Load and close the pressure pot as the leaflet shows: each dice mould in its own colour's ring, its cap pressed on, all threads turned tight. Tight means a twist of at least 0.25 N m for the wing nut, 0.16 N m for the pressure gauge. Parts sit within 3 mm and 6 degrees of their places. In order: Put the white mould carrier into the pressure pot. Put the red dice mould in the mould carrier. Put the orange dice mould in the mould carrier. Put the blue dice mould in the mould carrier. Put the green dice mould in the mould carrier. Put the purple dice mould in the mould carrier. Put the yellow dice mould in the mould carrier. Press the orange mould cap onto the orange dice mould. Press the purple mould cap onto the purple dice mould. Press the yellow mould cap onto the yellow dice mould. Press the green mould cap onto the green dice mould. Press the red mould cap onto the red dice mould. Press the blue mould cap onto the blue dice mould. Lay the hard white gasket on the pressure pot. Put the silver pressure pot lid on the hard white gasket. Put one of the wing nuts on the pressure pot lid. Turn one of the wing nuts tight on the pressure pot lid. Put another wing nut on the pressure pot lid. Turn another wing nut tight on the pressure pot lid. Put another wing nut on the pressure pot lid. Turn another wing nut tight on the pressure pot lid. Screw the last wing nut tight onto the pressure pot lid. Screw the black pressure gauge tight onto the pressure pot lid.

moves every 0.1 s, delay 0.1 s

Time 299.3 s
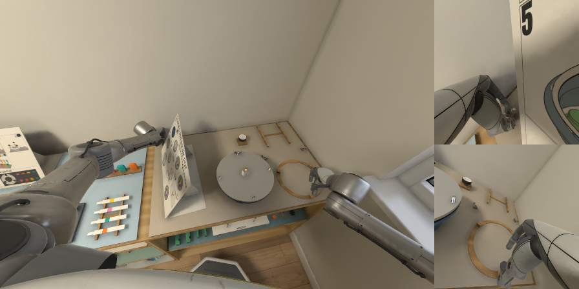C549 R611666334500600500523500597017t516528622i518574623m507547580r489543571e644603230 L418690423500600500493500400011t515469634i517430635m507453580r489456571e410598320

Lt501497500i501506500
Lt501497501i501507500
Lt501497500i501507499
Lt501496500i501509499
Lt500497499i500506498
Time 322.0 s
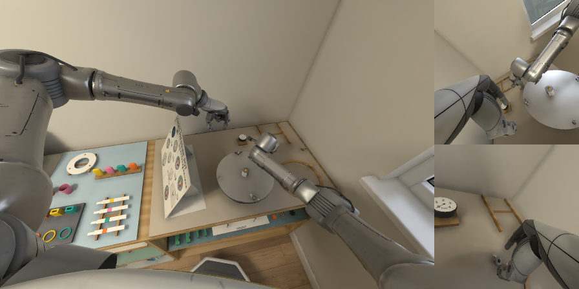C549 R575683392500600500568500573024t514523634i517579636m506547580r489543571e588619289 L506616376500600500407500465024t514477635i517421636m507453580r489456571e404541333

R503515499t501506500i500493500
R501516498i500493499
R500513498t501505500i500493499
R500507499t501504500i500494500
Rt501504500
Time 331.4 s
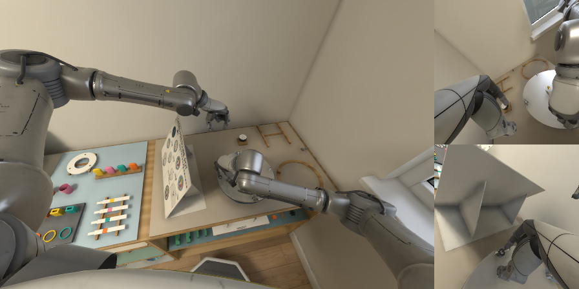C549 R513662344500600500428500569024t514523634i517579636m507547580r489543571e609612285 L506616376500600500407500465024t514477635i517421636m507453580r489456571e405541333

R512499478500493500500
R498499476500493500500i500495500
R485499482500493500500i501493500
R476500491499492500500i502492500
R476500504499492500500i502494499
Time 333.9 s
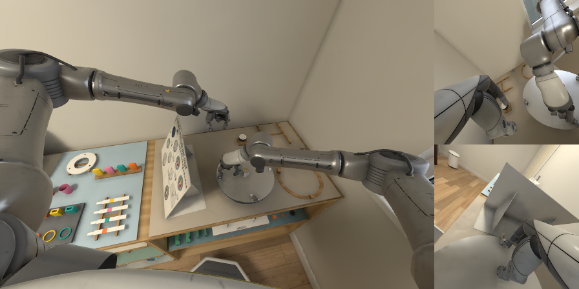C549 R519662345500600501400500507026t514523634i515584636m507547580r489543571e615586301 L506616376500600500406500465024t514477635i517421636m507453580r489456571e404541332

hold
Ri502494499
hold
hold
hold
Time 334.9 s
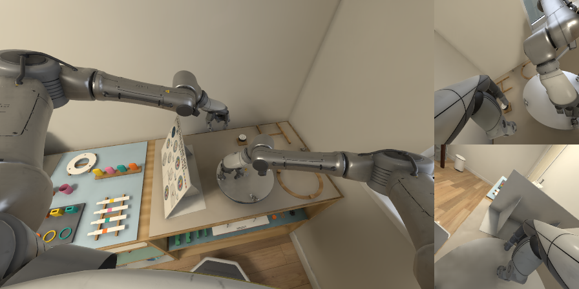C549 R519661342500600500400500503021t514524634i517575636m507547580r489543571e617585301 L506616376500600500407500465024t514477635i517421636m507453580r489456571e404541333

R469497504t501504500
R473506504t501504500
R487513502t500502499i500497499
R497511500500500500500t500506499i500493498m500500498r500500499
R501504498t500501500i499500500m500500501r500500501
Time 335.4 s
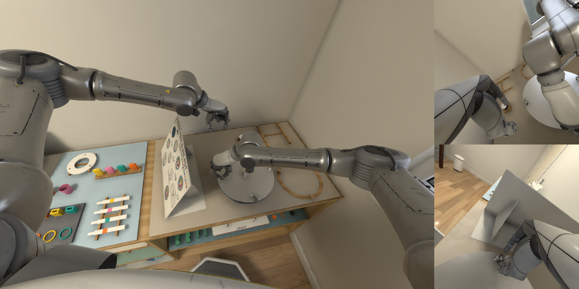C549 R508661344500600500400500503011t515531634i517569635m507547580r489543571e608588305 L506617376500600500407500465024t514477635i517421636m507453580r489456571e405541333

Ri500499500m500500501
Ri500504501r500500501
Ri500502500
R500500499500512500500
R500500499500528500500
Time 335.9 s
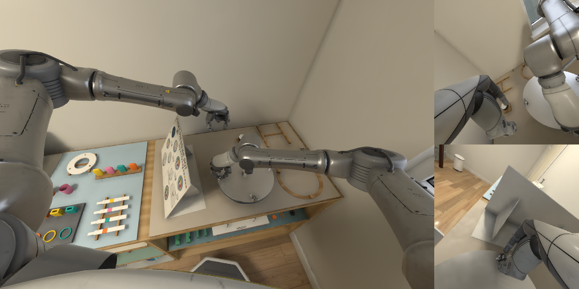C549 R508663344500600500400500505010t516532634i517569635m507547580r489543572e608590304 L506616376500600500407500465024t514477635i517421636m507453580r489456571e404541333

R501499498500537500500
R501499497501539500500
R501500498501535500500i500501500
R500500499501528500500t500504499i500496499m500500499r500500499
R500500499501524500500t501508498i501492498m500500497r500500497
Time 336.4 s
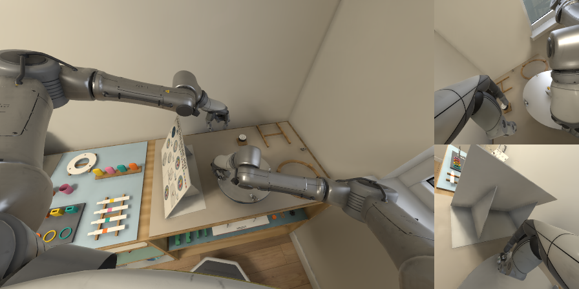C549 R508663344500600499420501560011t515532634i517571635m507547580r489543572e607609290 L506616376500600500407500465024t514477635i517421636m507453580r489456571e404541333

R500500499501524500500t501509498i501492498m500500496r500500497
R500500499501524499500t500508498r500500497
R500499498501523499500t500507499m500500497r500500497
R500499498501523499500t500507499m500500497r500500497
R500500499501524500500t500507498m500500497r500500497
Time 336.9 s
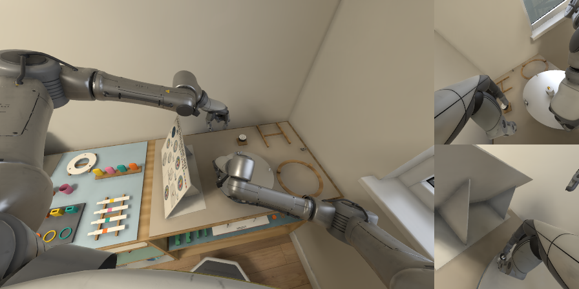C549 R508663344500600500457500590008t516534634i518567635m507547575r489543567e596624279 L506616376500600500407500465024t514477635i517421636m507453580r489456571e404541333

R500500499500524500500t501507498m500500497r500501497
R500500498500524499500t500507498m500500497r500501497
R500500498500524499500t500508498i499494499m500500497
R500500498500524499500t500508498m500501497r500501498e473510496
R500500498501519500500t500508498
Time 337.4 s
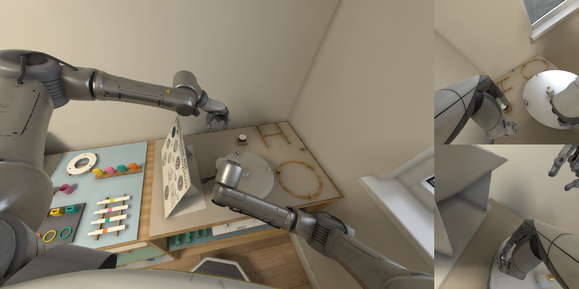C549 R508662344500600500499500600009t516532634i518567635m507547570r489544562e582631274 L506617377500600500407500465024t514477635i517421636m507453580r489456571e405541333

R500500498501513500500t500507499i499496499r500502499
R500500498500510499500t500505499i499497499m500500501r500501501
R500500498500510499500t501504499i499498499m500500502r500500502
R500500498500510500500i498499499m500499504r500499503
R500500498500510500500t500503500m500499504r500499503
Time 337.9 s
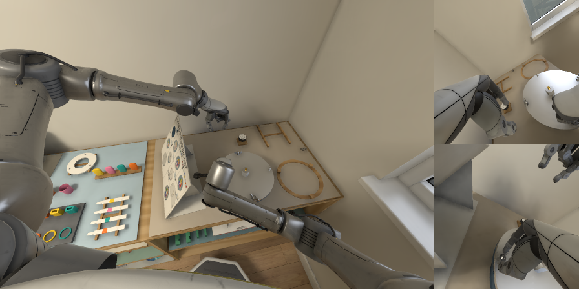C549 R508662344500600501518499598010t515531634i519567635m507548570r489546562e577633273 L506616376500600500407500465024t514477635i517421636m507453580r489456571e404541333

R500500498500507500500t500505499i498498500m500499504r500499503
R501499499500499500500t501508498i499495499m500500501r500499501
Rt501508498m500501498r500500499
Rt501508498r500501498
Rt501508498m500500497r500501498
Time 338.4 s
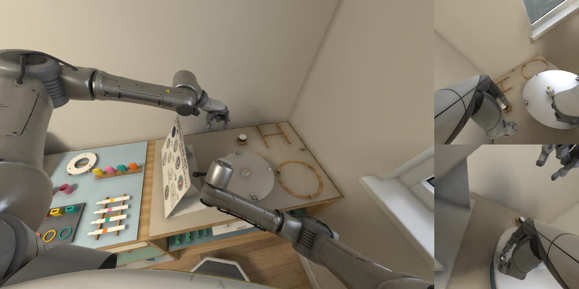C549 R508662344500600500521500598009t515531634i519567635m507547573r489544565e576633273 L506616376500600500407500465024t514477635i517421636m507453580r489456571e405541333

hold
Rt501508498m500500499r500500499
R500499498500494500500t500505499i499499499m500500501r500500501
R501498498500485500500t499498499i498505500m500500505r500499504
R502490499500487500500t499492500i498510500m500500507r500499506
R505478502t498490500i498511500r500499506
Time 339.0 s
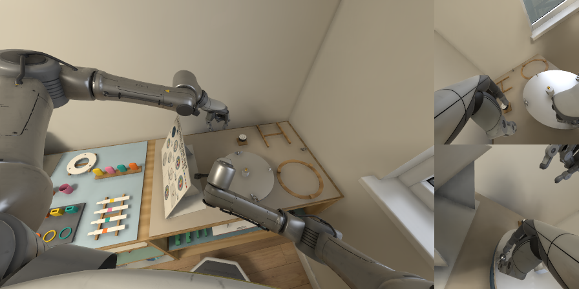C549 R508662344500600500510500600009t516532634i518568635m507547573r489545565e580632273 L506616377500600500407501465024t514477635i517421636m507453580r489456571e405541333

R516474509500497501500i499509500r500499504e516489512
R528478516500493501500i500503500m499500502e529485513
R538484522500491500500m499500503e537483510
R542489524500491500500m500500502e539482507
R542492525500490500500m500500501
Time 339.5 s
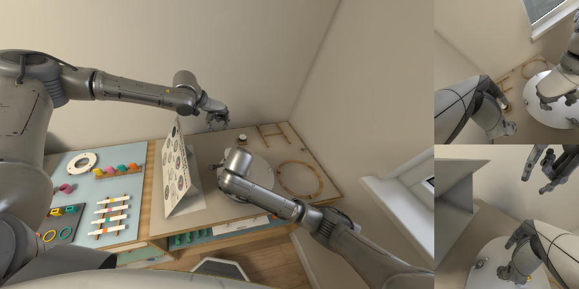C549 R519652351500600500497500600025t514522634i517580635m506547579r489543571e592626279 L506616377500600500407501465024t514477635i517421636m507453580r489456571e405541333

R542494525500490500500t500501500
R542498524500490501500
R540502523501491501500
R533503519501493500500
R524503514500495500500
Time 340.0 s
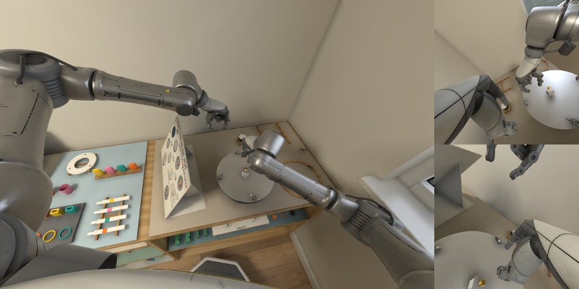C549 R541650365500600500478500598024t514523634i517580635m507547580r489543571e610616280 L506616376500600500407500465024t514477635i517421636m507453580r489456571e404541333

R513502507500497500500
R505500501
R501499499
hold
hold
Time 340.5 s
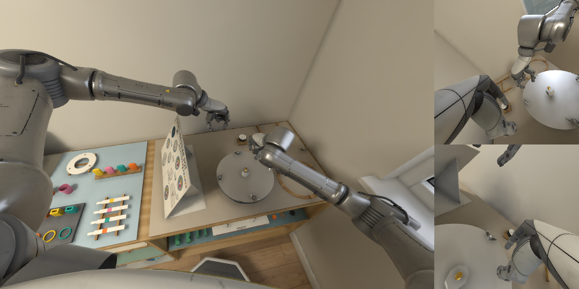C549 R548651369500600500473500596024t514523634i517580635m506547580r489543571e615613279 L506616376500600500407500465024t514477635i517421636m507453580r489456571e404541333

B500500507
B500500522
B501500538
B501499552
B501499561
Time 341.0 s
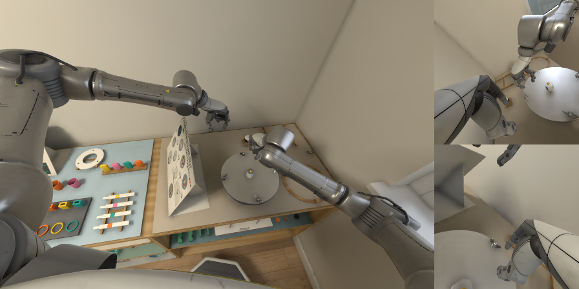C549 R547651369500600500473500596024t514523634i517580635m507547580r489543571e614613280 L505616376500600500407500464024t514477635i517421636m507453580r489456571e403541333

B501500565
B501500563
B500499556
B500499544
B500500529
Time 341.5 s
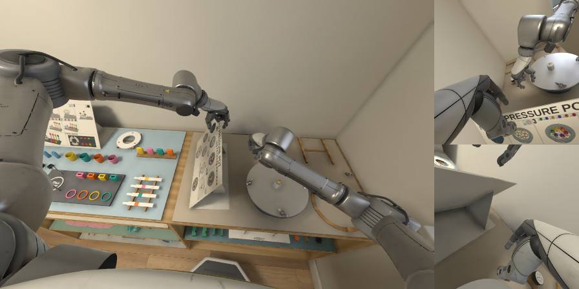C549 R548651369500600500473500596024t514523634i517580635m507547580r489543571e615613279 L506616376501600500407501465024t514477635i517421636m507453580r489456571e405541332

hold
hold
R504500499i500501500 B500500500
R514500497500502500500t500502500i499497500
R526501495500503499500i500498500
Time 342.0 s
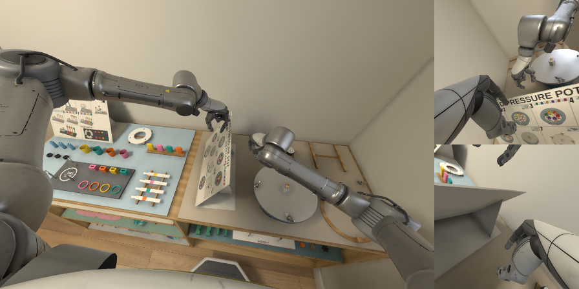C549 R548652369500600500473500596024t514523634i517580635m507547580r489543571e615613279 L506616376500600500407500465024t514477635i517421636m507453580r489456571e404541333

R539502494500504499500t500507499i500494499m500500497r500500498
R548503493500506499500t500501500i500499500m500500501r500500501
R552503492501506499500t500501500i500499500m500500501r500500501
R553504492501506499500t500504499i500495499m500500499r500500499
R552505493500506499500t500498500i500501500m500500501r501500500
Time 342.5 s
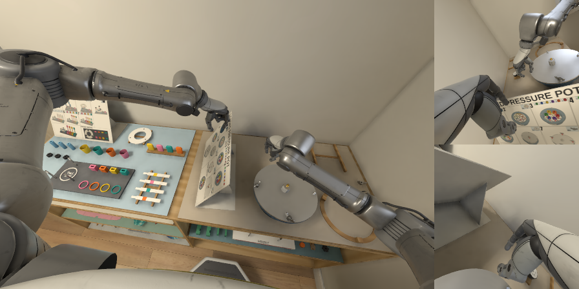C549 R570653366502600500482500598019t515527634i517577635m507547580r489543571e626610269 L506616376500600500407500465024t514477635i517421636m507453580r489456571e404541333

R551506493500507499500t500502500i500498500m501500500r500500499e520489481
R551507493500507499500t499496501i499502501m500500501r500500501
R551510493500506499500
R550512493500506498500
R550512493501506498500t500499500
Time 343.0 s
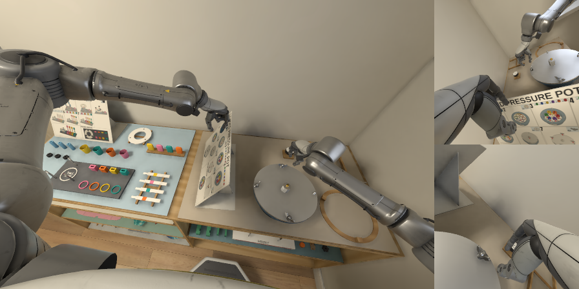C549 R601658363503600500495500600020t514525634i516576635m507547580r489543571e638604255 L506616376500600500407500465024t514477635i517421636m507453580r489456571e404541333

R550513492500506499500
R550512493500506499500
R550512493500506498500
R549512493500506498500
R549512493501506498500e506493495
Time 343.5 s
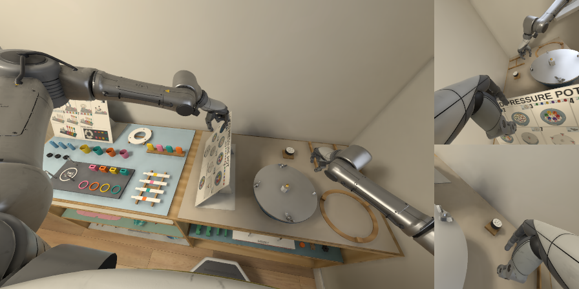C549 R626665360505600499505501600020t514525634i516576635m507547580r489543571e642602249 L505616377500600500407500465024t514477635i517421636m507453580r489456571e404541333

R549512493501506499500
R550512493500506499500
R549512492500506498500
R549512493500506498500
R549512493500507498500
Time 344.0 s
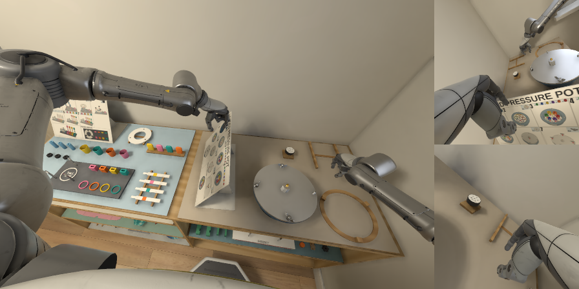C549 R654673356507600498516501599020t514525634i516576635m507547580r489543571e645598246 L505616377500600500407500465024t514477635i517421636m507453580r489456571e404541333

R549511493500507498500
R549512493500506498500
R548512493500506498500
R546511493500506498500
R537508495500505498500
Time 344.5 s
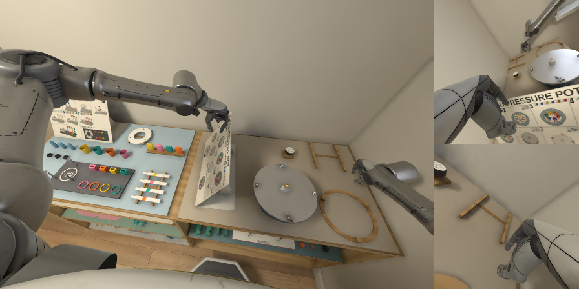C549 R682680353508600497528501596020t514525634i516576635m507547580r489543571e644597252 L505616377500600501407500465024t514477635i517421636m507453580r489456571e404541333

R525504496500503498500
R511501498
hold
R498498499
hold
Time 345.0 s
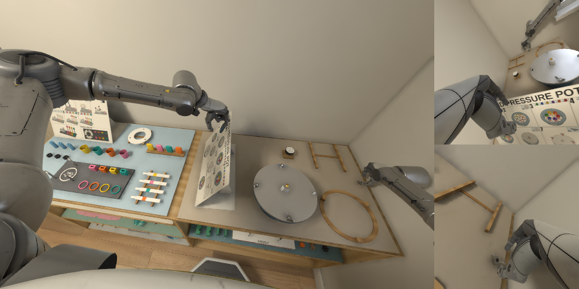C549 R694683351509599496532500595020t514525634i516576635m507547580r489543571e641597259 L505616376500600500407500465024t514477635i517421636m507453580r489456571e403541333

hold
hold
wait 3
R497497498
hold
R497498499
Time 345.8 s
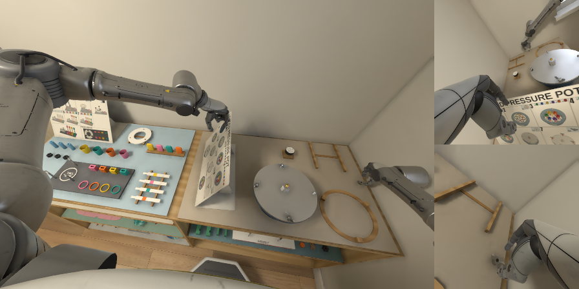C549 R694683351510599496532500595020t514525634i516576635m507547580r489543571e641597259 L505616376500600500407500465024t514477635i517421636m507453580r489456571e404541333

hold
hold
R498506498501503500500t500501500i500499500
R497513498501504500500t501504500i500495500
R497516498500503500500t501505500
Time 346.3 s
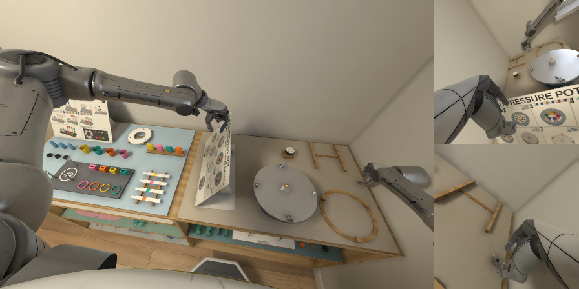C549 R694684351510599497534500594020t514525634i516576635m507547580r489543571e641598259 L505616377500600500407500465024t514477635i517421636m507453580r489456571e404541333

R498513499t501504500i500494500
R498507499t500504500i500494500
Rt501503500i501494500
Rt501503500i501494500
Rt501504500i501493499
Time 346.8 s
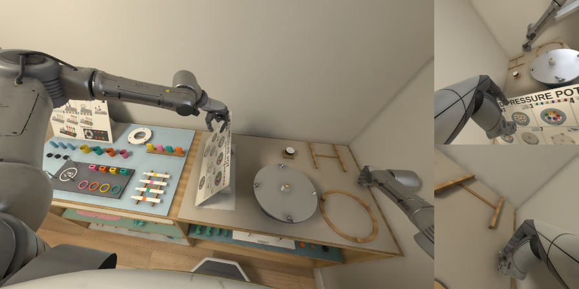C549 R694690352509600497536500593010t515532634i516569636m507547580r489543571e637601263 L505616376500600500407500465024t514477635i517421636m507453580r489456571e404541333

Ri501492499
Rt501504500i501492499
Rt500501500i500496499
Rt500506498i501492497m500500499r500500498
Rt501509497i502490496m500500496r500500497
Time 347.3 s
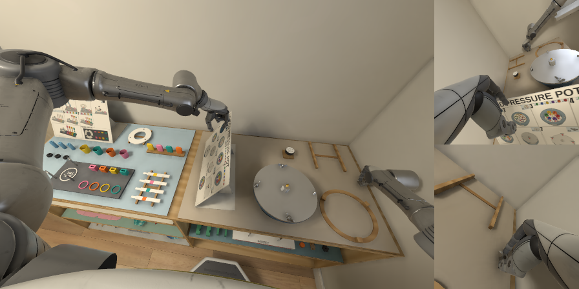C549 R694690352510599497536500593006t516534635i517565636m507547580r489543571e637601264 L505616377500600500407500465024t514477635i517421636m507453580r489456571e404541333

R498499497t501508498r500500497
R497497497t501509498i502490497m500500497r500500497
R496486497t500508498m500500497r500500497
R492474496t500506498i500494498m500500497r500500497
R479470492500498500500i500495499m500500497r500501497
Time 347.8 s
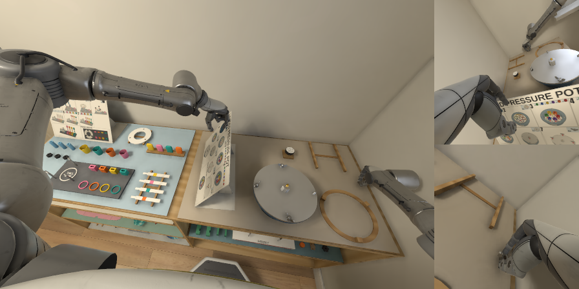C549 R693688351509599496536500593005t516535634i518564635m507547575r489544567e638600261 L505616376500600500407500465024t514477635i517421636m507453580r489456571e404541333

R465472488500495500500i500494498m500500497e518489462
R457475485500494500500t501508498i501493498
R453481484500494501500t501508498i502491497m500501498r500501498
R452484485500494501500t501509498m500501498
R452484485500494501500t501509498m500501498r500501498
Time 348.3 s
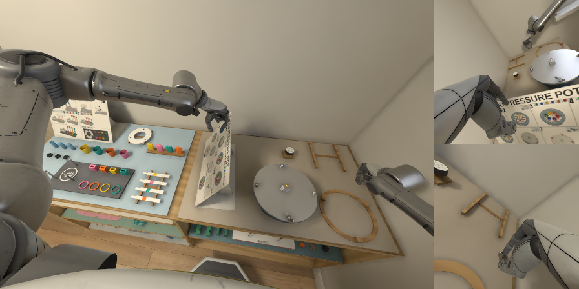C549 R676675346511599497529500596005t516535634i517564635m507548571r489545563e647596240 L505616377500600500407500465024t514477635i517421636m507453580r489456571e404541333

R451483485500494501500t501510498m500500498r499501498
R451483484500494501500t501509498i500492498
R452484484499495501500
R452484484499495501500
R452483484500494501500e502496491
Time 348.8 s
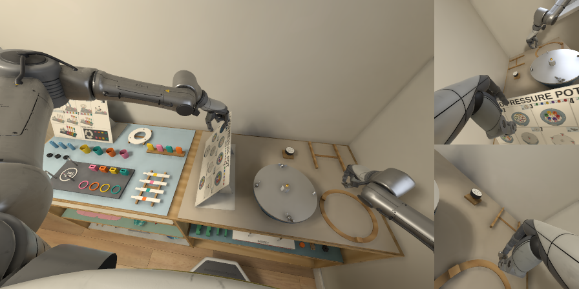C549 R650667338511599498519499598005t516535634i517564636m507548568r488546560e649595227 L505616377500600500407500465024t514477635i517421636m507453580r489456571e404541333

R452483485500494501500e502496493
R452484484499494501500
R452484484499494501500
R452484485499494501500
R454485486499494501500
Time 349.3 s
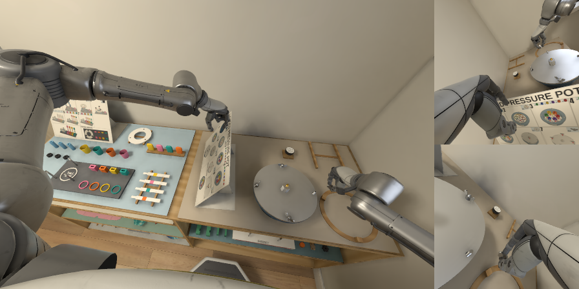C549 R623657329511599500508499600005t516535634i517564636m507548568r488546560e649595222 L505616377500600500407500465024t514477635i517421636m507453580r489456571e404541333

R463488488499495500500
R474491491500497500500
R486495495
Rt501507498i501492498
Rt501507498i501493498r500500501
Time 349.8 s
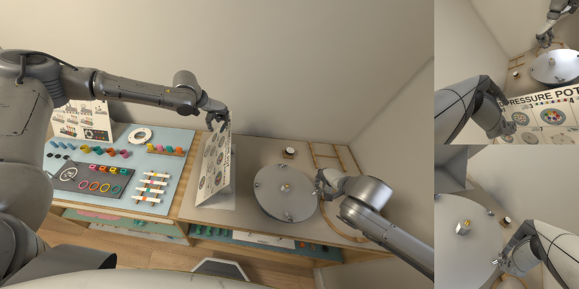C549 R609652324511599500502499600005t516535634i517564636m507548568r488546560e648597222 L506616377500600500407500465024t514477635i517421636m507453580r489456571e404541333

Rt501504499i501495499m500500502r501499502
Rm500500503r501499503
Rm500499504r500499503
hold
hold
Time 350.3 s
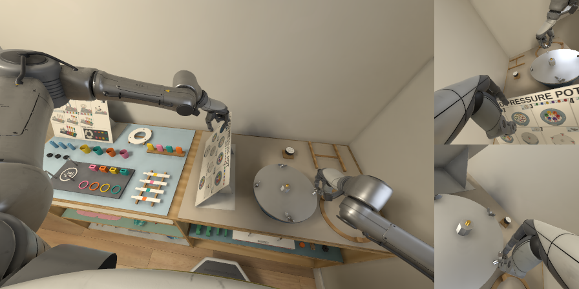C549 R609653324510599500502500600005t516535634i517565636m507548571r489545563e648597222 L506616377500600500407500465024t514477635i517421636m507453580r489456571e404541333

hold
hold
R499500499
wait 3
R502509501
R504518502
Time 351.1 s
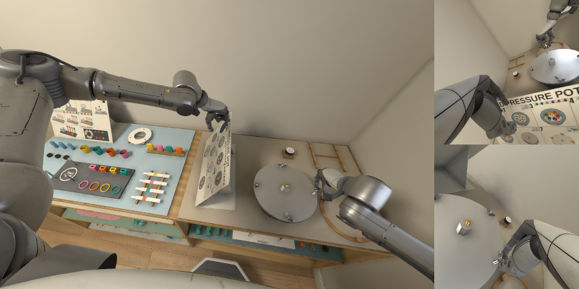C549 R609653324510599500502500600005t516535634i517565636m507547572r489545564e648597222 L506616377500600500407500465024t514477635i517421636m507453580r489456571e404541333

R502518501
R500513500
R499506499
Rt501505499m500500501r500500501
hold
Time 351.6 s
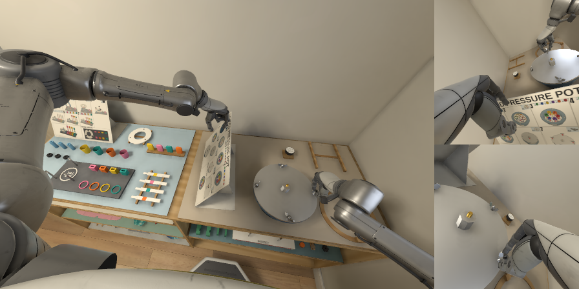C549 R610661325510599500502500600005t516535634i517564636m507547572r489545564e645601221 L506616377500600500407500465024t514477635i517421636m507453580r489456571e404541333

R499499499
hold
R499500499
R499503499
R499505499
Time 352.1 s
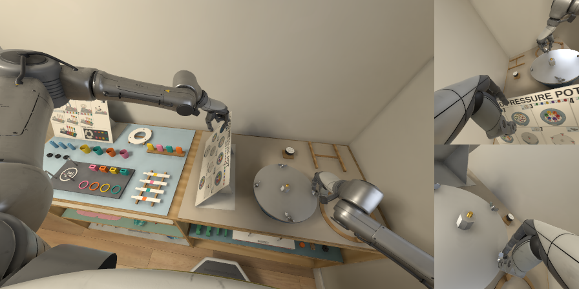C549 R610661325510599500502500600004t516535634i517564636m507547573r489545565e645601221 L506616377500600500407500465024t514477635i517421636m507453580r489456571e404541333

R500503499
R500501499
hold
hold
Rt500503499i500496498
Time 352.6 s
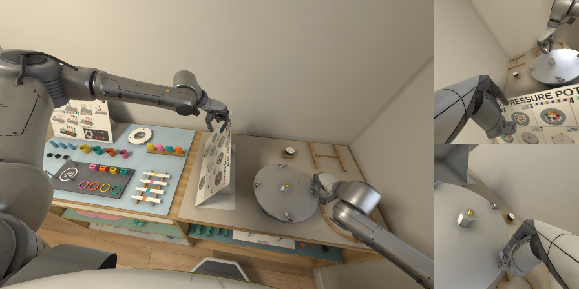C549 R610663325510599500502500600004t516535634i517565636m507547573r489545565e645602221 L506616377500600500407500465024t514477635i517421636m507453580r489456571e404541333

R500498498t500501500i500498500
R500496498500500502500t500499500i500500501
R502495498500500504500i501500500
R506495495500500504500t500499500i500500499
R509496492500500504500t500499500i500500499
R509497490500500505500t499497500i499500499
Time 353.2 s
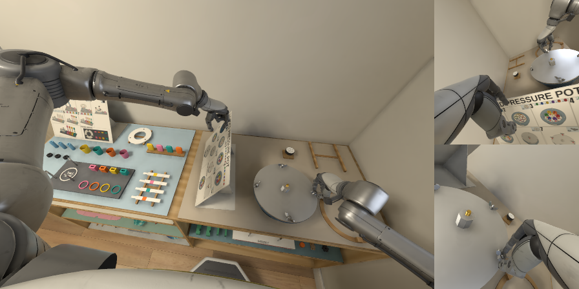C549 R612661324505600500502500600008t516534634i517569637m507547573r489545565e646599219 L506616377500600500407500465024t514477635i517421636m507453580r489456571e404541333

R508499489500500505500t499494500i499504499m500500502r500499502
Rt499491500i500507498m500499503r500499504
R501499496t498490500i500509498m500499504r500499504
Ri500507498m500500502r500500503
Rt500498500i500503500m500501503r500500502
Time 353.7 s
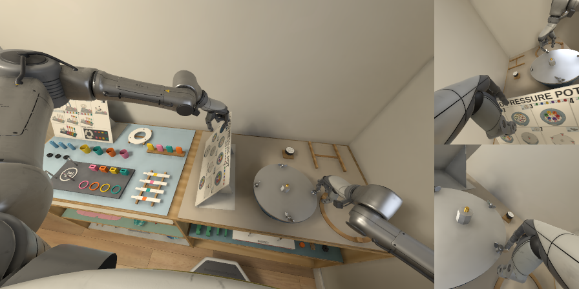C549 R614661321500600500502500600023t514523634i516580635m507546577r489544569e648595215 L505616377500600500407500465024t514477635i517421636m507453580r489456571e404541333

R499499498500499500500i500498501
R502499489500497500500
R503499480500494500500
R495499478500493500500e506484488
R483500482500493500500i500494499r500500501e503493494
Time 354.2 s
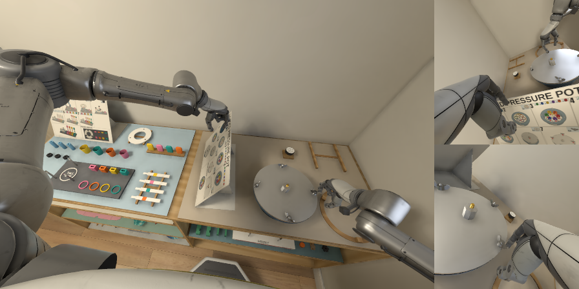C549 R615661316500600500496500600027t514523634i516584636m507547580r489544571e650591211 L506616377500600500407500465024t514477635i517421636m507453580r489456571e404541333

R477500494500493500500i501492499
R476499508500492500500i502492499
R484499520500492500500m499500501
R497500526500492500500
R512499522500492501500i500504501
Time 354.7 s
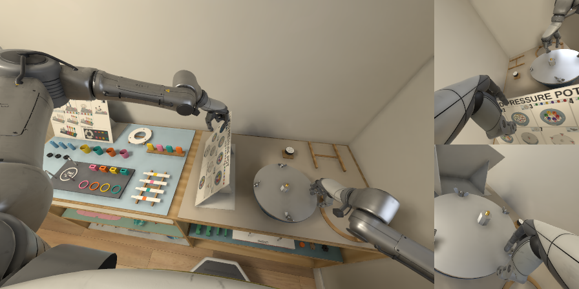C549 R607661319500600500483500598021t514523634i517572634m507547580r489544572e650591216 L505616377500600500407500464024t514477635i517421636m507453580r489456571e404541334

R523499513500493501500i500506501
R527499499500493500500i499506501
R524498486500493500500i498506501
R512498476500493500500
R500499473500493500500
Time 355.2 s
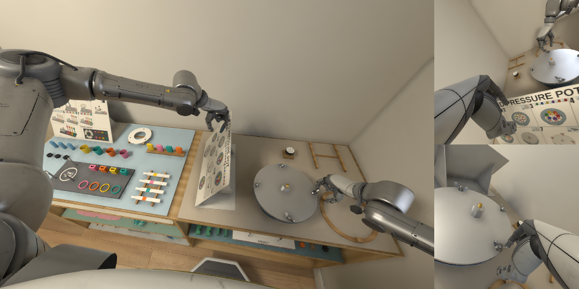C549 R617661320500600500469500595026t514523634i516583636m506547580r489544572e655579221 L505616377500600500406500465024t514477635i517421636m507453580r489456571e404541333

R487500479500493500500i500495500
R477500489500493500500i501493500
R474500503500493500500i502493500
R479500516500493500500i502494499
R492499524499492500500
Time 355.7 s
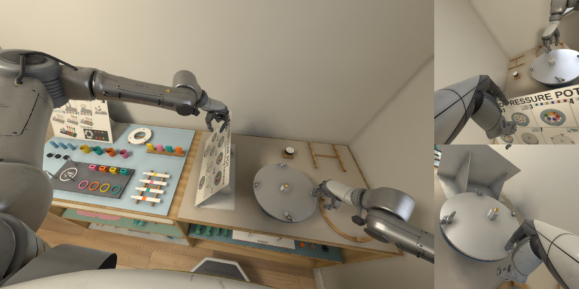C549 R609661316500600500457500590022t514523634i516575636m506547580r489544572e656576219 L505616377500600501407500464024t514477635i517421636m507453580r489456571e404541334

R506499525499492500500i500502500
R519499518500493500500i499505501
R526499506500493500500i499506501
R525498491501493500500i498505500
R519498480501493500500
